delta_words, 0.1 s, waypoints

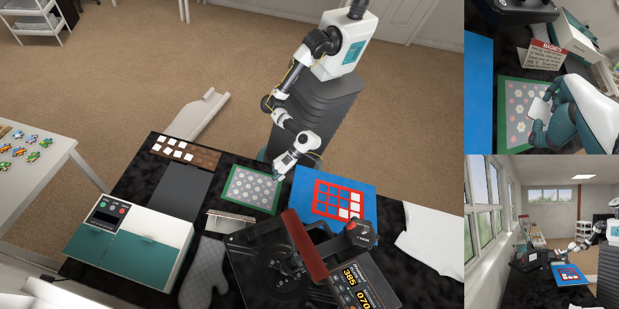R 267 987 554, -6 100 3, -78 -3 -62, 22, tips 17 21 107, 17 71 108, 6 45 64, -10 42 57, -22 41 52. Base. Camera 1124, 4 83 56, 100 -4 0

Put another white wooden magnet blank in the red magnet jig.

R right 50 up 7 near 21 ccw 6 tipright 1 close 15t500503499i501495498m500500500r501499501l501499500 B499499500
